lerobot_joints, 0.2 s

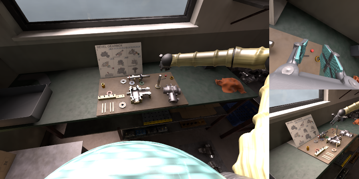R joints 104 46 57 102 47 59 67, 895 -290 151, 65 -20 -73, 4 -96 29, 50. Torso joints 715. Base. Head -2 49. Camera 128 -5 740, 66 -2 -75, -3 -100 0
{"j1.pos": 103.6, "j2.pos": 45.6, "j3.pos": 57.5, "j4.pos": 102.2, "j5.pos": 46.9, "j6.pos": 59.1, "j7.pos": 67.5, "grip.pos": 44, "t1.pos": 714.6, "forward.pos": 0.0, "left.pos": 0.0, "turn_left.pos": 0.0, "pan.pos": -1.8, "tilt.pos": 48.8}

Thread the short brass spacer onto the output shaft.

{"j1.pos": 96.7, "j2.pos": 49.9, "j3.pos": 59.9, "j4.pos": 102.5, "j5.pos": 31.7, "j6.pos": 60.2, "j7.pos": 87.7, "grip.pos": 44, "t1.pos": 715.4, "forward.pos": 0.0, "left.pos": 0.0, "turn_left.pos": 0.0, "pan.pos": -1.7, "tilt.pos": 48.8}
